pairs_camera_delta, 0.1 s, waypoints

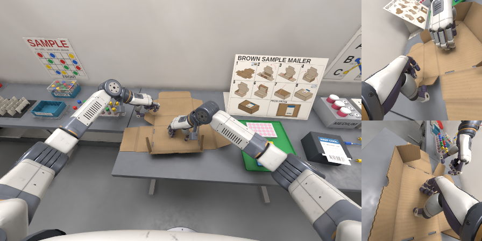R -8 76 721, 0 64 77, -93 -28 22, 53, tips 15 12 124, 21 81 125, 4 81 125, -12 81 121, -28 83 109. L -156 -31 765, 11 60 79, -93 35 -13, 29, tips 15 -16 107, 16 -78 108, 6 -44 74, -10 -40 66, -22 -39 60. Base. Head 3 50. Camera 620, 0 -64 -77

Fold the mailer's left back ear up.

R: position x=+4 y=+9 z=+11 rotation rx=-0.4 ry=-0.1 rz=-0.3 grip=+3 thumb thumb_x=-1 thumb_y=-2 thumb_z=+0 index index_x=+0 index_y=+1 index_z=+0 middle middle_x=-1 middle_y=+1 middle_z=+1 ring ring_x=+0 ring_y=+0 ring_z=+0 | L: position x=-10 y=+0 z=+0 rotation rx=-0.3 ry=+0.2 rz=-0.2 grip=+1 thumb thumb_x=+3 thumb_y=-1 thumb_z=+0 index index_x=+0 index_y=+0 index_z=+0 middle middle_x=+0 middle_y=+0 middle_z=+0 ring ring_x=+0 ring_y=+0 ring_z=+0 little little_x=+0 little_y=+0 little_z=+0 | base forward=+0 left=+0 turn_left=+0.0 | head pan=+0.2 tilt=+0.0
